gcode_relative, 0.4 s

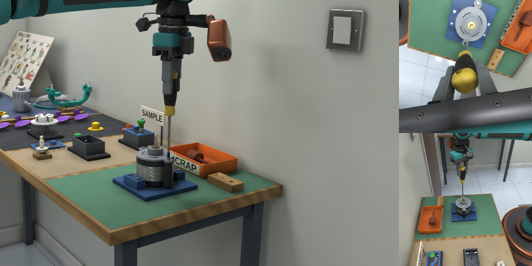R 647 -158 252, 1 0 -100, 98 21 1, 33. Camera -278 -803 442, 83 51 -25, 53 -85 4

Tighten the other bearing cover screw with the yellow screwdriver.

G91 G1 X-2.4 Y1.2 Z-0.2 A0.0 B-0.1 C-46.4 S23.2
